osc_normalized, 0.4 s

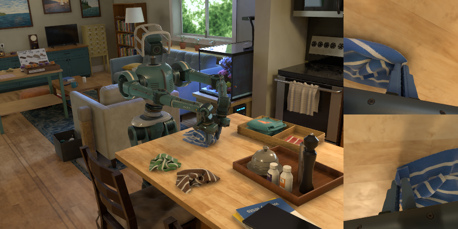R 604 -25 40, -14 17 -98, -97 -22 10, 7. L 583 60 38, -5 -21 -98, 97 20 -9, 3. Base. Camera 1956 -1214 843, -77 54 -33, 58 81 -5

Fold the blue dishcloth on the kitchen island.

[0.011, 0.007, -0.055, 0.011, -0.003, 0.000, 1.00, 0.013, 0.002, -0.055, 0.000, 0.000, 0.000, 0.99, 0.000, 0.000, 0.000]
